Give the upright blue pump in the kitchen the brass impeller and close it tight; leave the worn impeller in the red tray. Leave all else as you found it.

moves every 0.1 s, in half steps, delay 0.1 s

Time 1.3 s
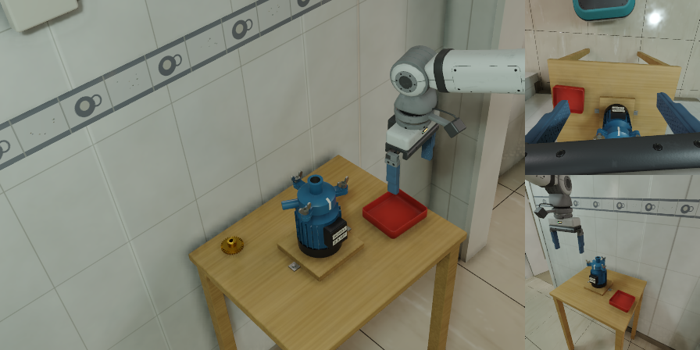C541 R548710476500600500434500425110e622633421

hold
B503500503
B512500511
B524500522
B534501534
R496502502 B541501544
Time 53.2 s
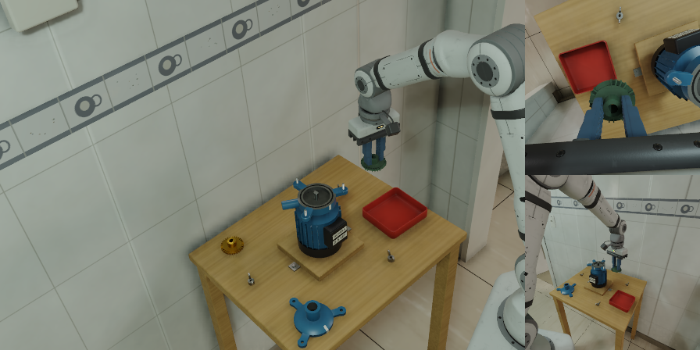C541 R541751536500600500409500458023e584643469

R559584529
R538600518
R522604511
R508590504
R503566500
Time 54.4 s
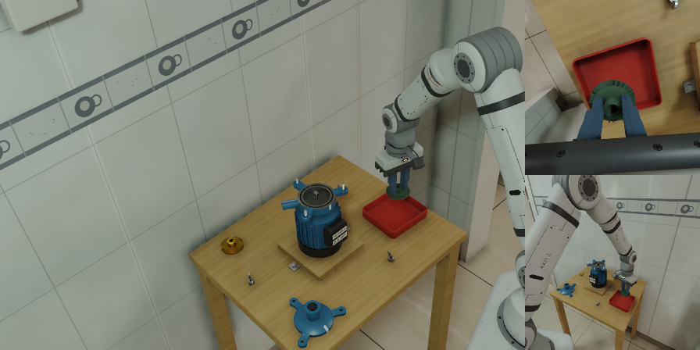C541 R555783543501600500409500458023e582654487

R498544501501502502500
R498564501
R500566500
R502556499
R500542500
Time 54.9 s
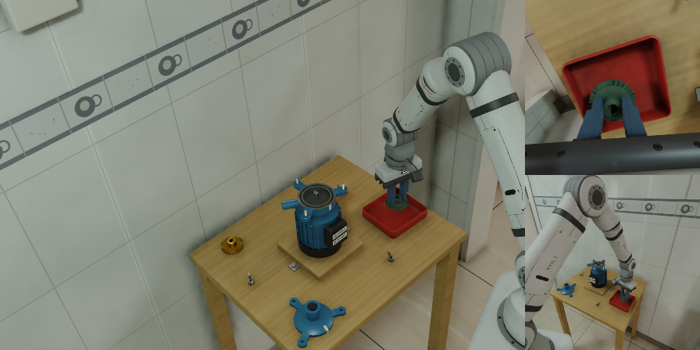C541 R555795543500600500409500459023e579660493

R500526500
R500516500
R500508500
hold
hold
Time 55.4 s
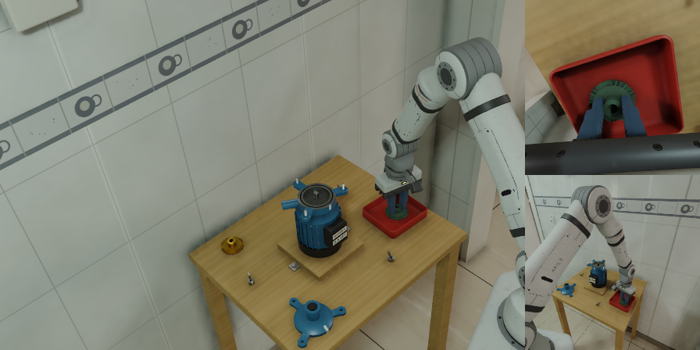C541 R555802543500600500409500459023e577664497

R500502500500498500514
hold
R500502500500500500500
hold
hold
hold
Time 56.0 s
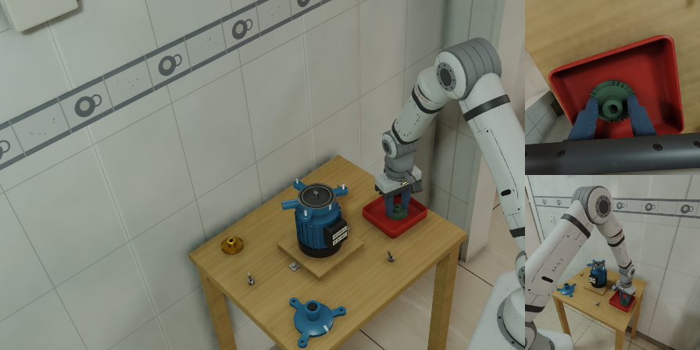C541 R555802543500600500409500459037e577665497

R500486500
R500462500
R499444498
R497436497
R490426498500502500500
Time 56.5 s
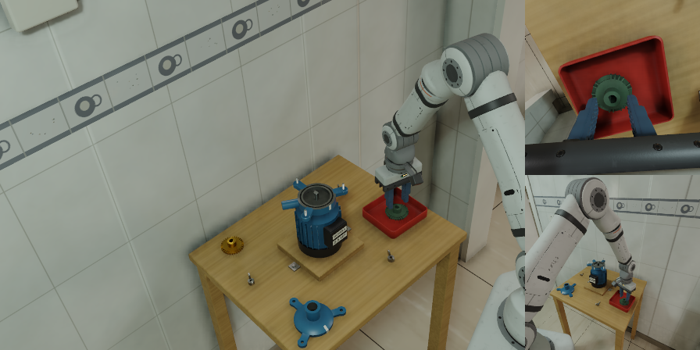C541 R555795543500600500409500459037e578661493

R479410496
R464402493500504500500
R448406490
R434418489499504498500
R423426487
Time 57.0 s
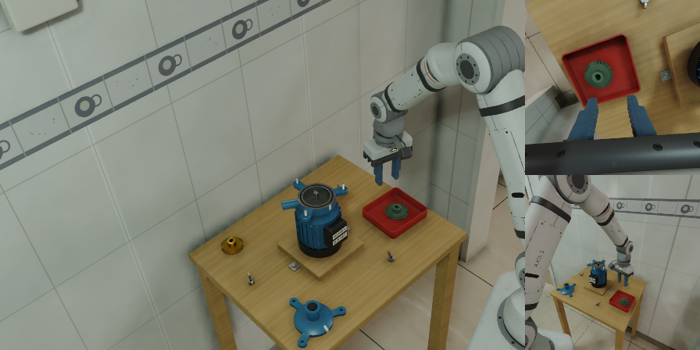C541 R546771541500600501408500461037e581651481

R415436487500504500504
R408446484
R403454485498504501500
R401460485
R399466483500502500500
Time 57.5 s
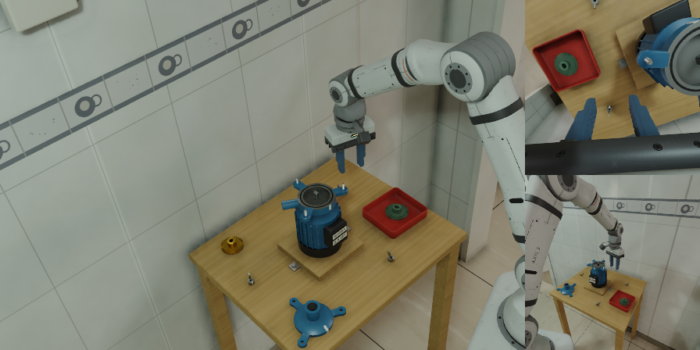C541 R522755538500600500407500464041e574649474

R398472482501502502500
R404478482
R412482486498504501500
R412486486
R403490485500502500500
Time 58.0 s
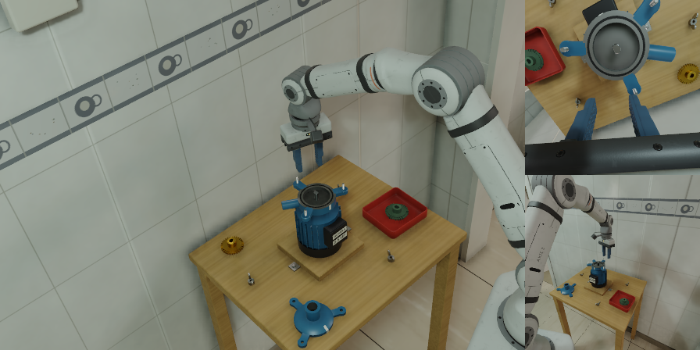C541 R497749533500600500406500467041e562655474

R397496483501502502500
R394502483501504502500
R395514484
R397526483500504500500
R402542484498504501500
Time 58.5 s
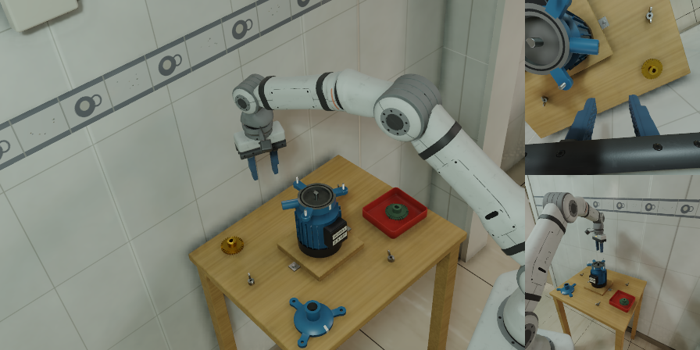C541 R473749529501600500405501469041e546668476

R412556486500504503500
R424572489501504502500
R437586489500504500500
R451596493500504500500
R466602496501504502500
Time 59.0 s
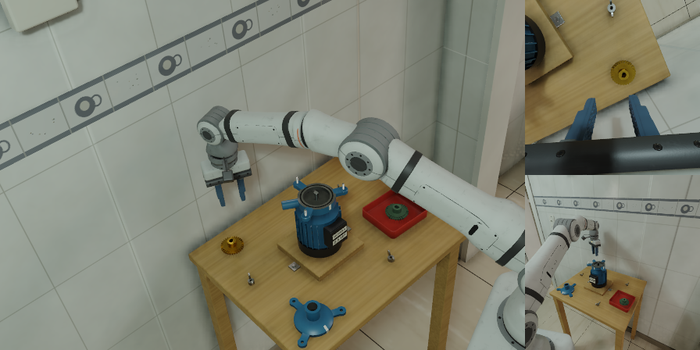C541 R449768525501600500404501473041e529692478

R478600498
R489594499500502503500
R494570499
R500534500500502500500
hold
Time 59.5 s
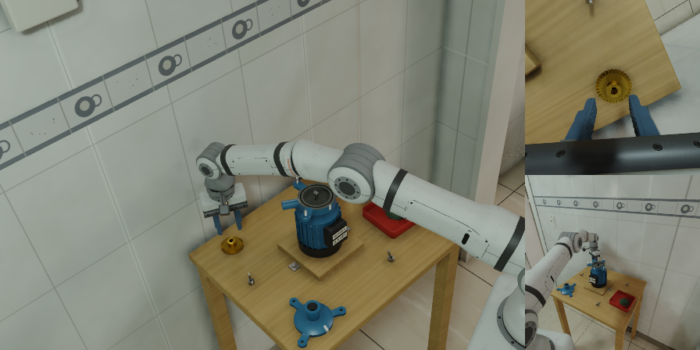C541 R445791525500600500403500475041e524708480

hold
R500498500
hold
R500512500500498500500
R499538498500496500500
R497556500
R497556500
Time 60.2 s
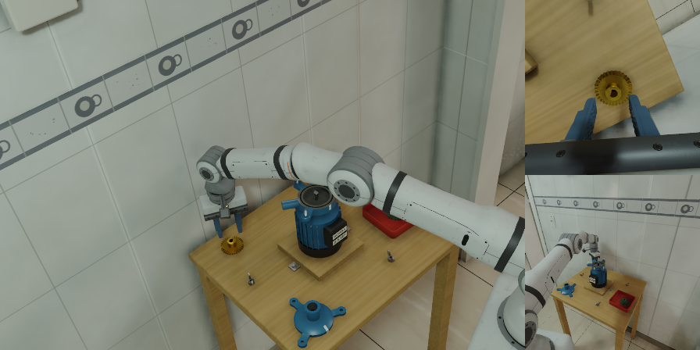C541 R445794525500600500403500474041e523711480

R500538500
R500516500
hold
hold
R502500499500500500460
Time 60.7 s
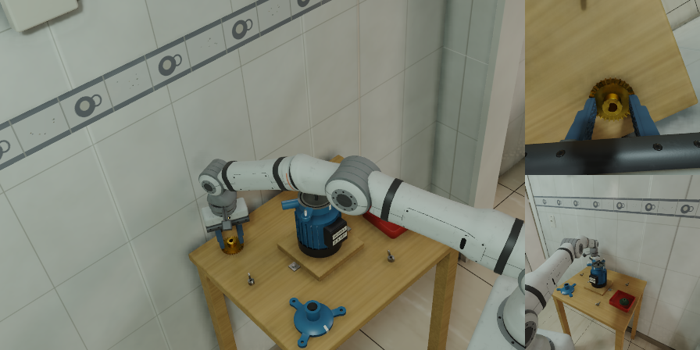C541 R445803524500600500404500474041e522717480

hold
R500498500
hold
hold
hold
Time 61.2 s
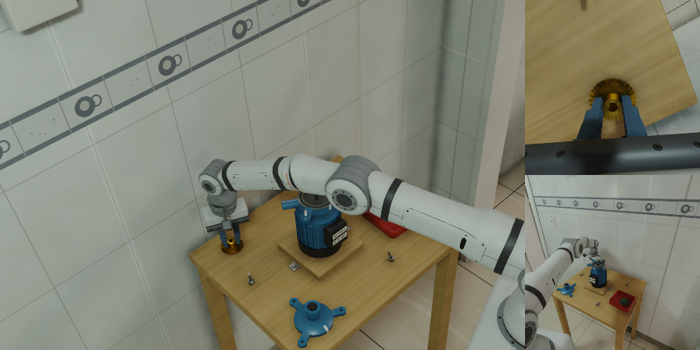C541 R445803524500600500404500473023e522716480

hold
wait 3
R500470500500496500500
R502438499500490500500
R502406499501484502500
R504394499500480500500
